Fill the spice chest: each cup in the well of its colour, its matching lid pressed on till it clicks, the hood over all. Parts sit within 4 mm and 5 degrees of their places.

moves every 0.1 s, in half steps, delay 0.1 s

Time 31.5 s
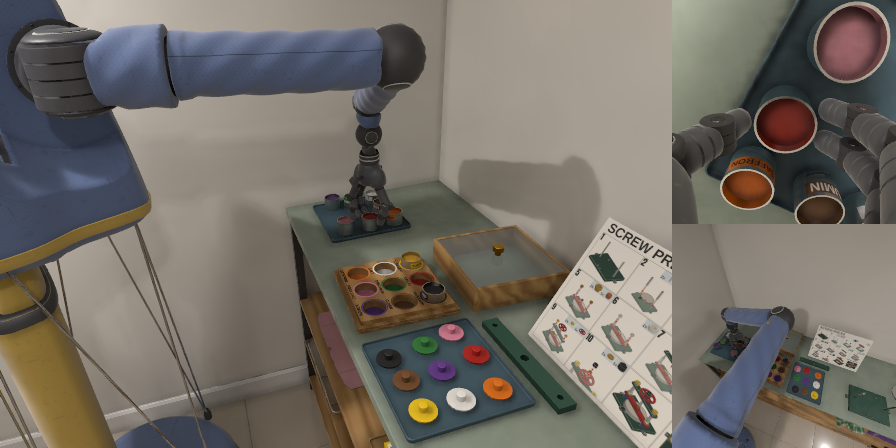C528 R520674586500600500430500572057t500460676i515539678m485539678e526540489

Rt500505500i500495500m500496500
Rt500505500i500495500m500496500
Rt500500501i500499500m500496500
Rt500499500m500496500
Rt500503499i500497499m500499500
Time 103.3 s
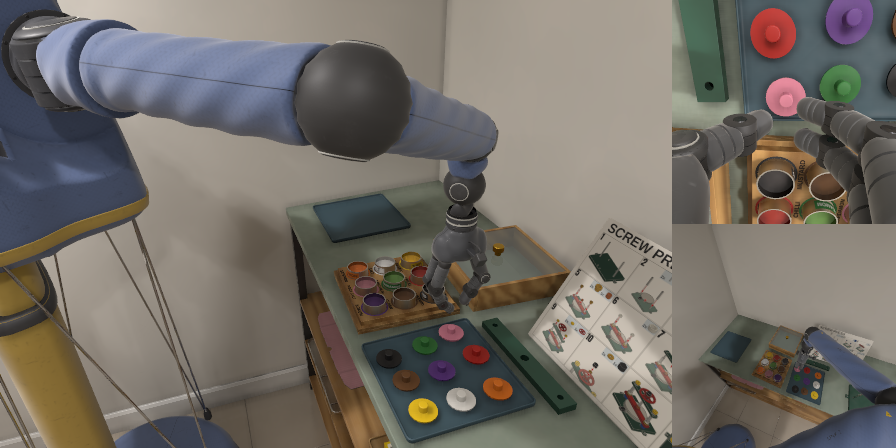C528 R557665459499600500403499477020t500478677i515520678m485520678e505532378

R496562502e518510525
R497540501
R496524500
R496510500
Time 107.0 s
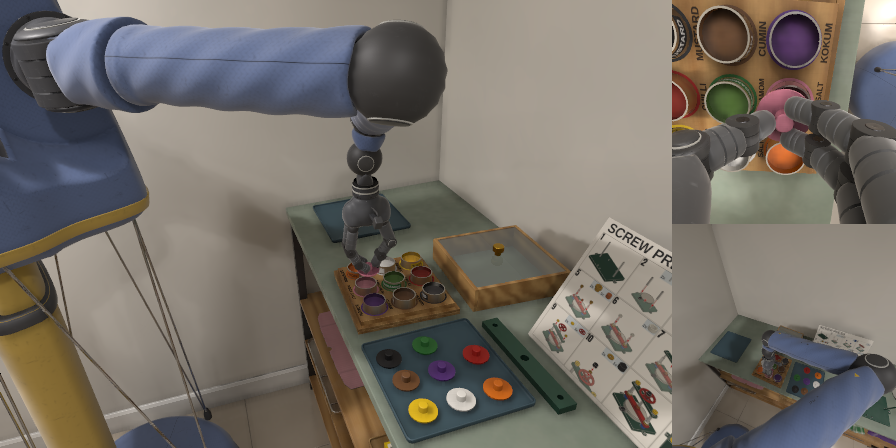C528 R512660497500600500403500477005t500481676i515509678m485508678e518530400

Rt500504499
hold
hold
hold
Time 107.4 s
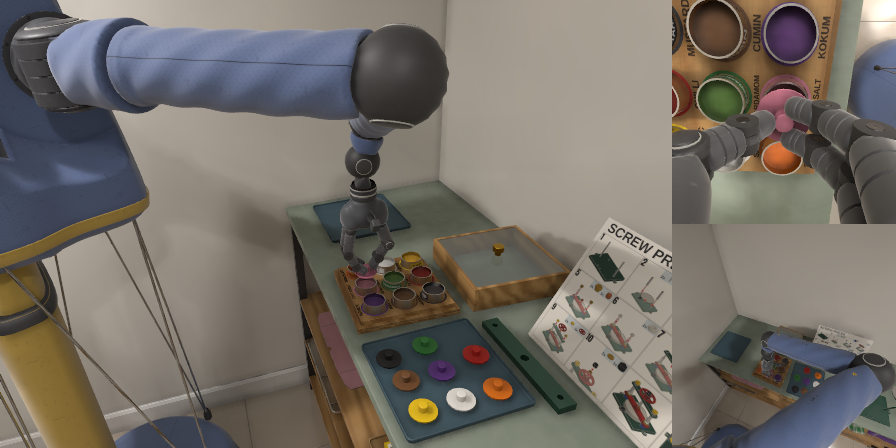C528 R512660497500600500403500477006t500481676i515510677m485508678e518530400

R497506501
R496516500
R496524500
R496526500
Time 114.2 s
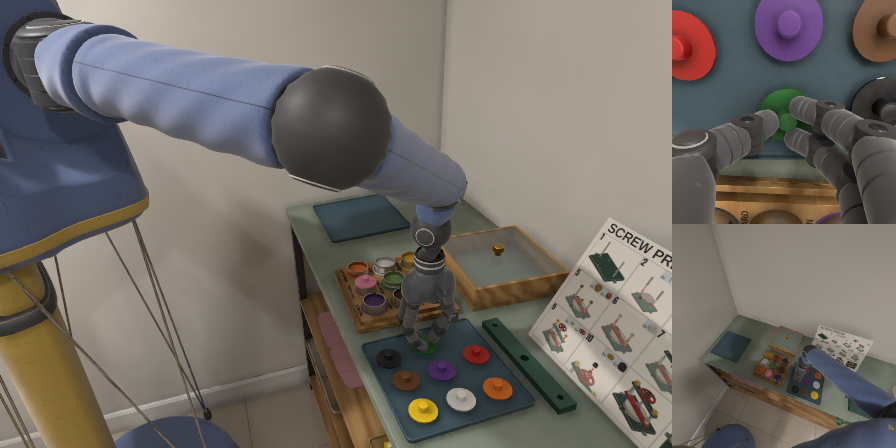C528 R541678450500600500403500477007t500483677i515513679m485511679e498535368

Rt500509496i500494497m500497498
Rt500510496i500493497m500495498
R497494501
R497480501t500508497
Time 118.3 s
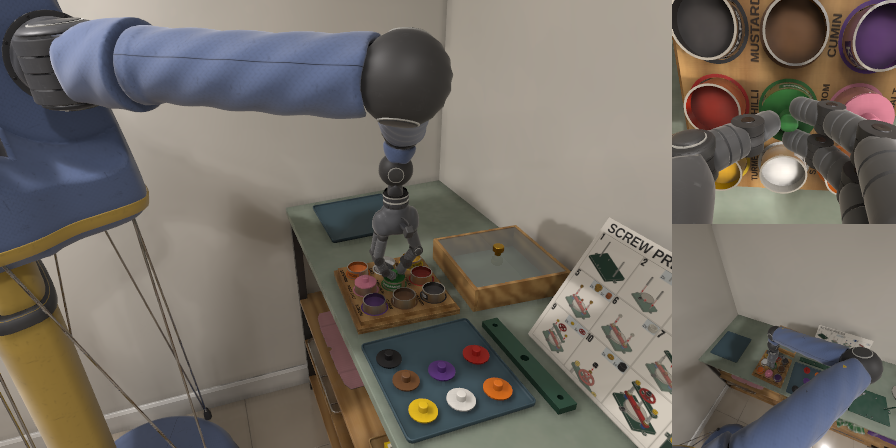C528 R531668502500600500403500477004t500485676i515514678m485510677e521532407

Ri500492498
Rt500505498i500494499m500497499
Rt500502499i500498499m500499499
Rt500499500i500501500m500501500
R497498501t500498500i500503500m500502500
Rt500496500i500504500m500504500
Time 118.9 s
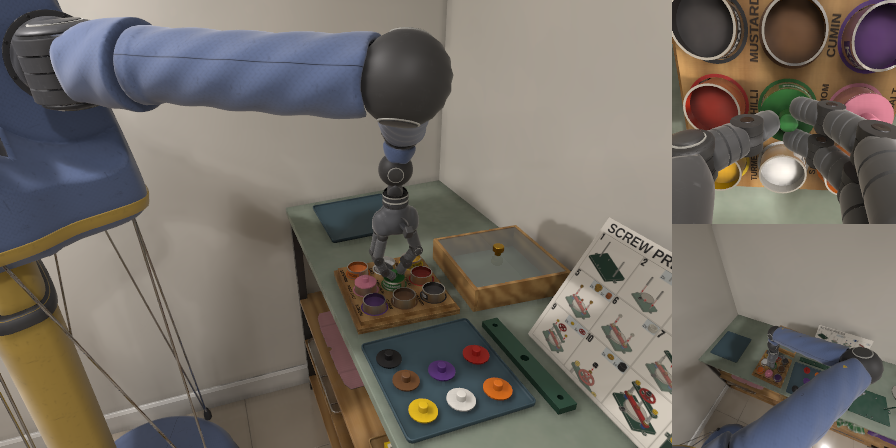C528 R530668502500600500403500477006t500484676i515515678m485511677e521532406

Rt500495500i500505500m500505500
Rt500494500i500506500m500509500
Rt500494501i500505501m500509501
Rt500495501i500505501m500505501
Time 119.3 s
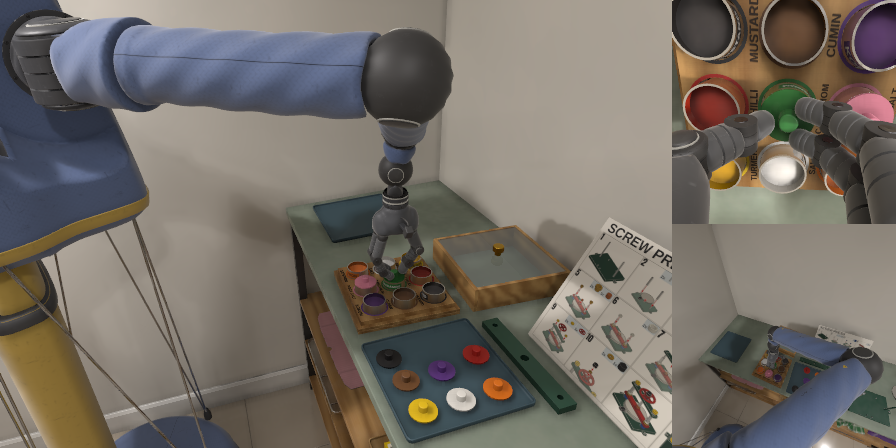C528 R530668502500600500403500477019t500478676i515520678m485519677e521532406

R497496501t500499501
R497494501t500501500
R497484501t500502500
R497470498i500498500m500499500
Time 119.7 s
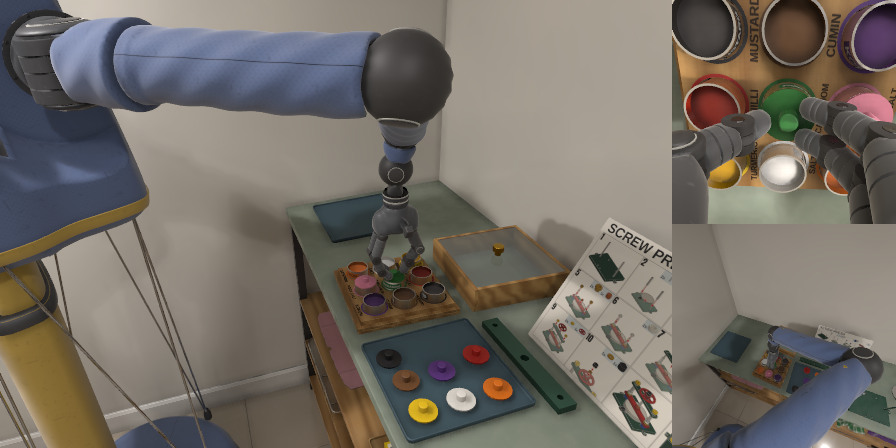C528 R530667502500600500403500477022t500477677i515523678m485521678e520532406

R494456480
R488450458i500497500
R484466430
R482490407
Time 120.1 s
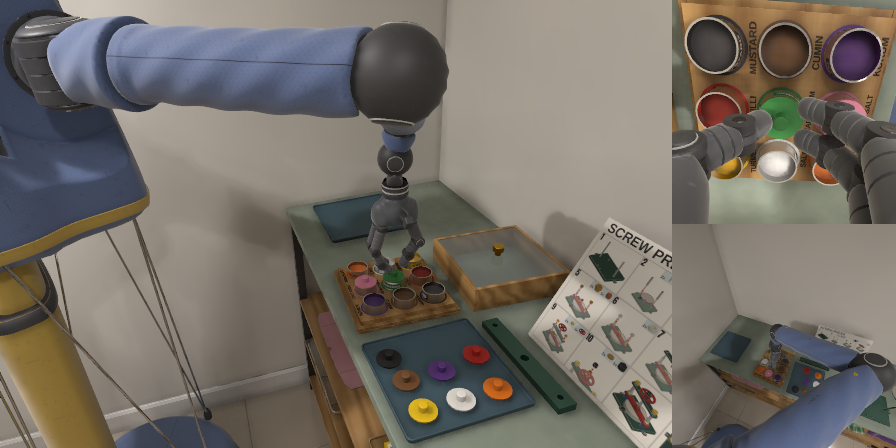C528 R529659492500600500403500477020t500478677i515520678m485520678e515530394

R482506400
R482510400e445506413
R479510400
R480508401
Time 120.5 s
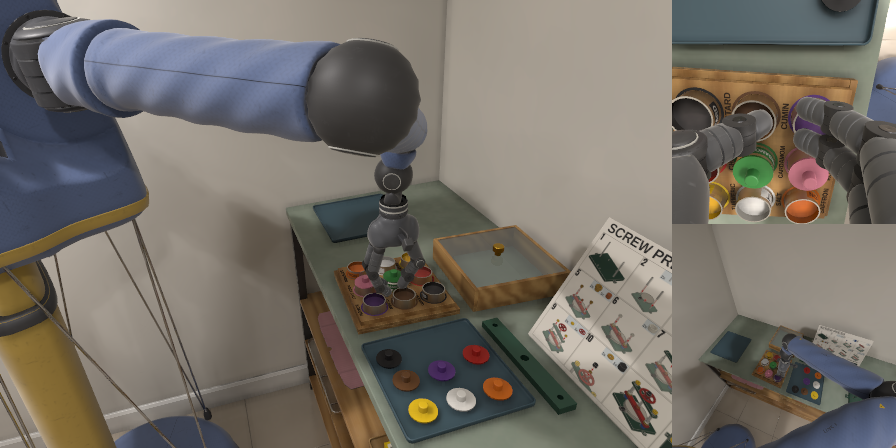C528 R526661470500600501403500477020t500478677i515520678m485520678e503531374

R480512399
R480516401
R482522410
R485528425498500499500
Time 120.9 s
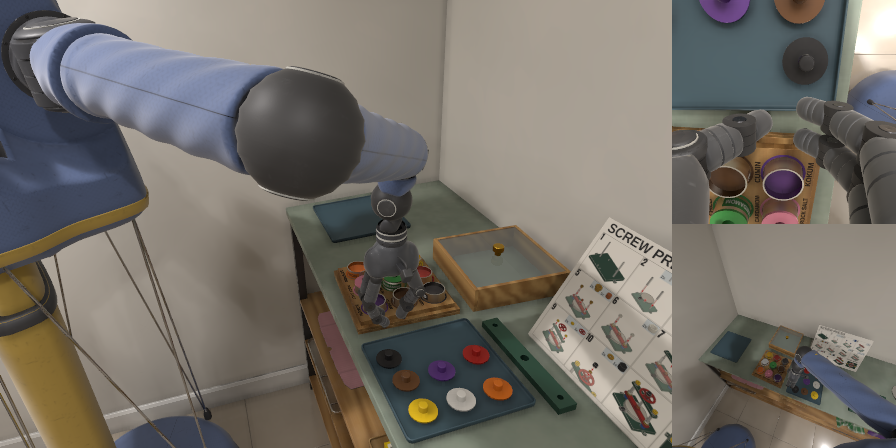C528 R522665449500600501403500477020t500478677i515520678m485520678e488534357

R489528449
R493522473
R495510490
R497500498
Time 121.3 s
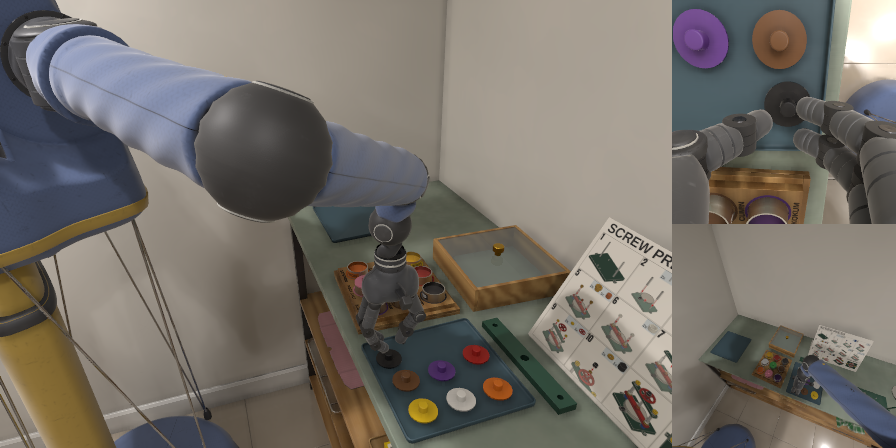C528 R521670441500600500403500477020t500478677i515520678m485520678e483535353

hold
hold
R497506501
R496516502
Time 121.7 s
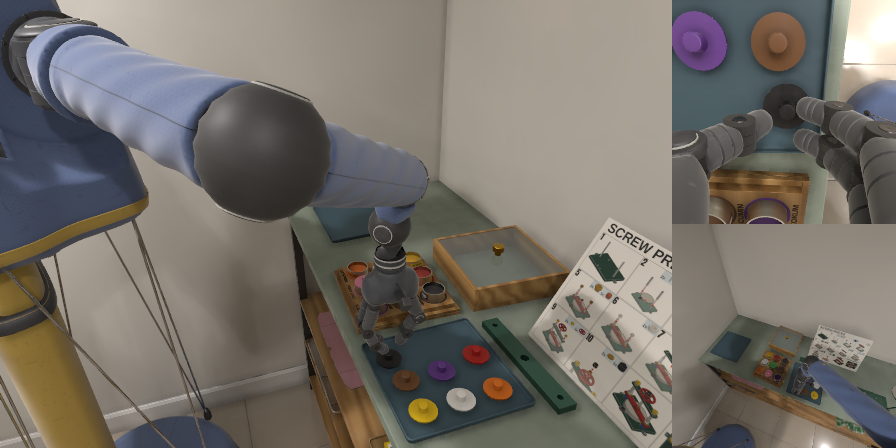C528 R521671441500600500403500477020t500478677i515520678m485520678e483535353

R496524502
R497528501
R497524501
R497514501
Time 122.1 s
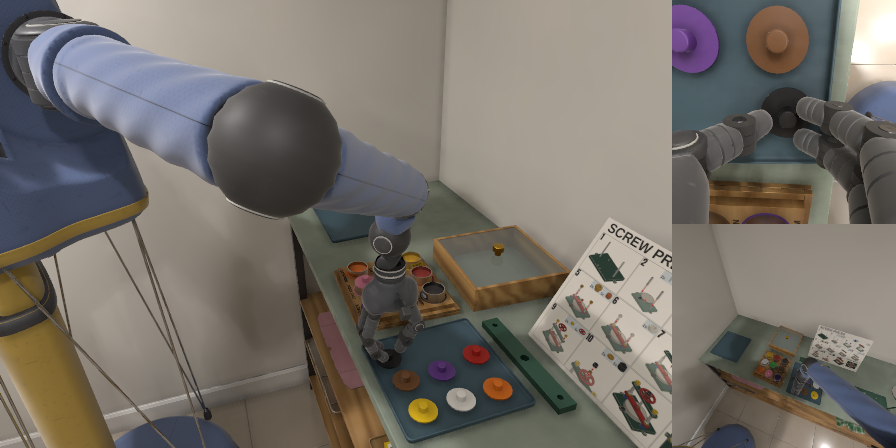C528 R521677441500600500403500477020t500478677i515520678m485520678e486535356

R497506501
hold
hold
Rt500504500i500495500m500496500
Rt500505500m500495500
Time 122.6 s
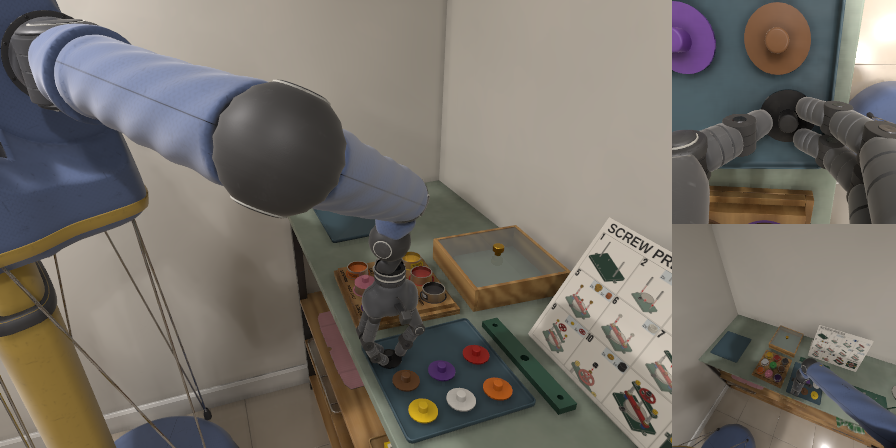C528 R521678441500600500403500477019t500478677i515519678m485520678e486535356

Rt500501500i500494500m500495500
Rt500499500i500498500m500495500
Ri500500499m500495500
Rm500495500
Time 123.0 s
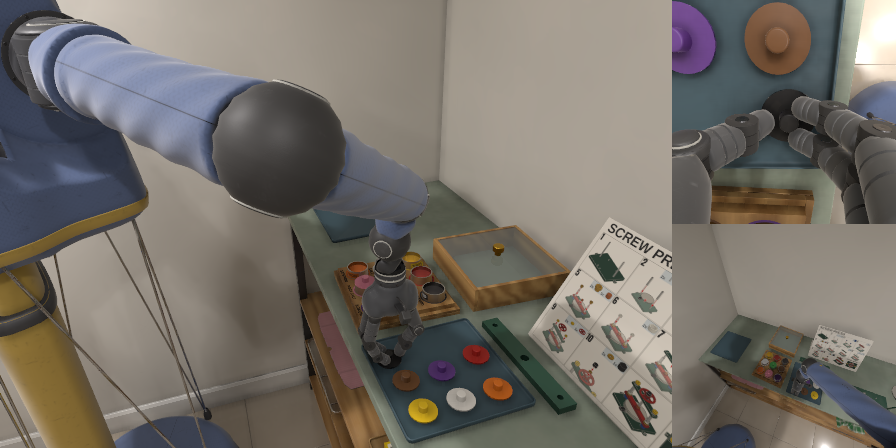C528 R521678441500600500403500477013t500479677i515516678m485514678e486535356

Rt500502499i500498499m500499499
Rt500505498i500496499m500497498
R498496499t500506498i500495499m500497498
R496484500t500506498
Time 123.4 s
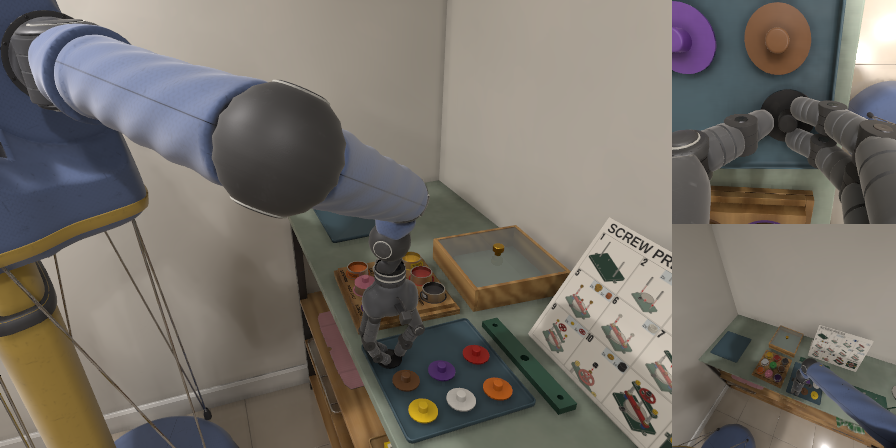C528 R521678441500600500403500477008t500482676i515513677m485511677e486535356

R496468502t500504499i500497499m500497499
R503446511t500504499i500497499
R511430521t500505499i500496499m500496499
R526430542t500505498i500495499
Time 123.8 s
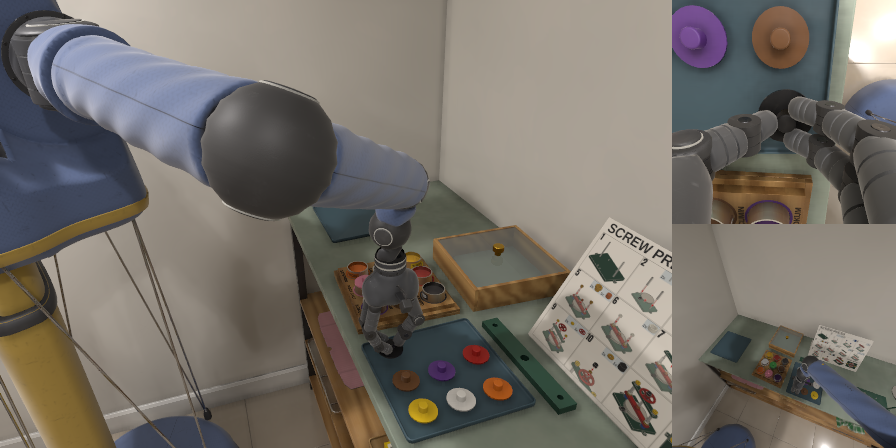C528 R523668443500600500403500477006t500483676i515513677m485511677e484534354

R540440562t500506498m500495499
R551454578
R555466583i500495498m500495498
R554476584t500506498
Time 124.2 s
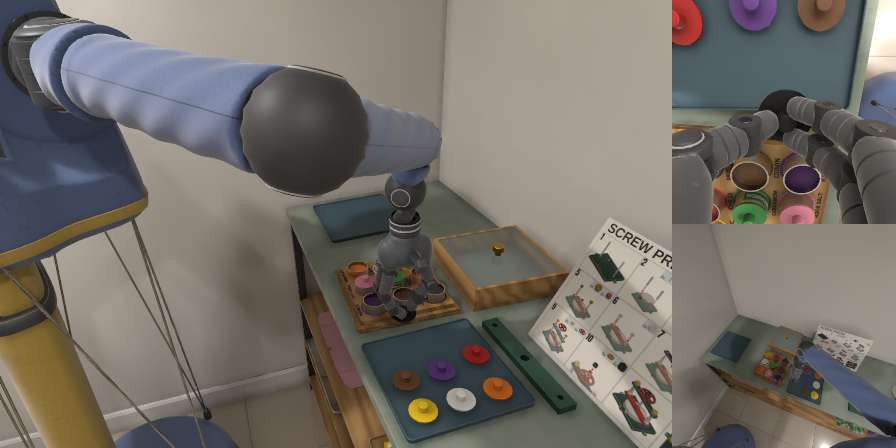C528 R533658459500600500403500477005t500484676i515512677m485510678e496533366

R552482583
R553488582
R553492582
R549502577e553486579
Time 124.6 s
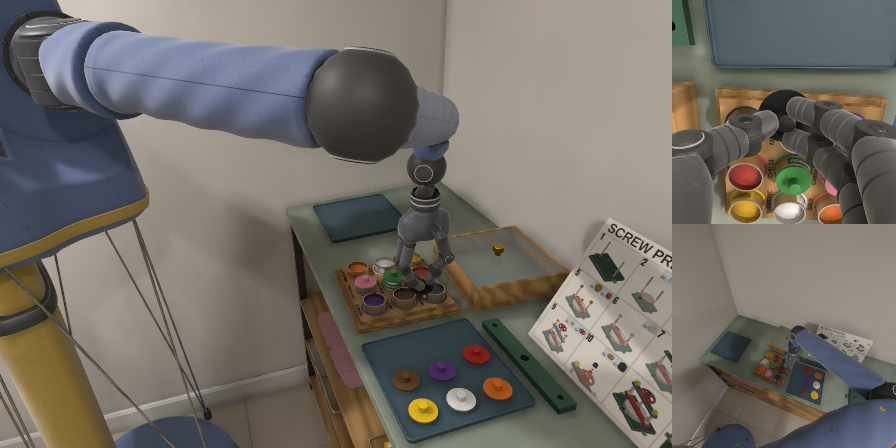C528 R545656477500600500403499477005t500484676i515511677m485510677e509533383

R542510565e544486574
R530514544e528498550
R513518522
R502508508
